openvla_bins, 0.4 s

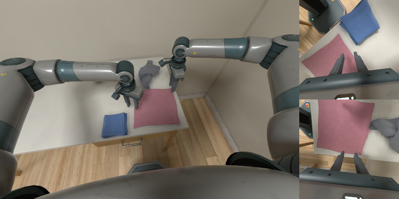R 138 -77 721, 0 57 82, -12 -81 57, 40. L -98 38 683, 0 57 82, -93 -29 21, 40. Base. Head -8 55. Camera 1490, 0 -57 -82

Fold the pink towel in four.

128 125 148 128 128 129 80 131 99 147 127 161 176 79 128 128 128 128 128
